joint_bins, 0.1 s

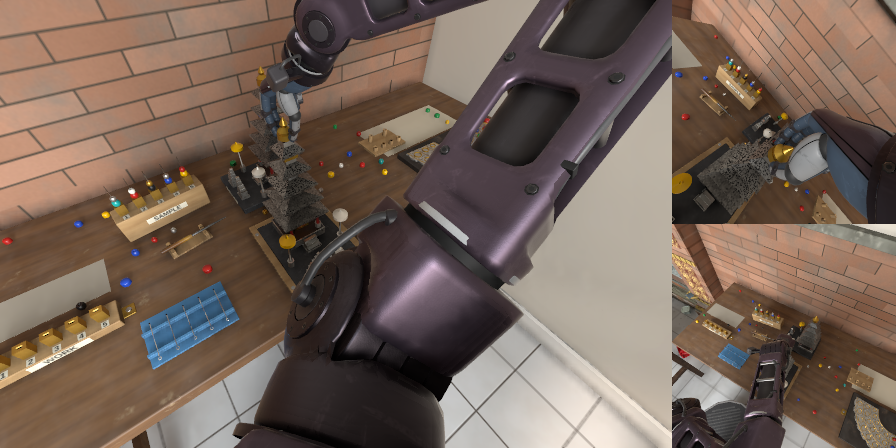R joints 37 146 -54 125 110 -33 25, 260 -474 1060, -1 0 -100, 88 -48 -1, 19, tips 12 24 104, 20 56 105, 5 55 105, -8 34 49, -18 33 44. Torso joints 610. Base. Head -75 49. Camera 70 -77 1329, 17 -64 -75, -97 -26 0

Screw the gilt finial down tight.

124 125 139 134 103 106 185 11 128 128 128 128 128 128 128 128 128 128 128 128 128 128 128 127 128 128 128 128 128
